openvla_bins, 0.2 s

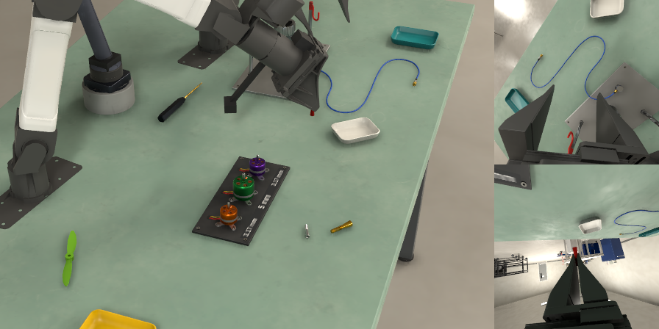R 113 -103 1433, 76 43 50, -19 -58 79, 4. L 164 -281 1649, 37 88 29, -92 38 4, 75. Camera 857, 0 -81 -58

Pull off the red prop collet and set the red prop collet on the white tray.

157 123 148 127 126 127 0 128 128 128 128 128 128 255
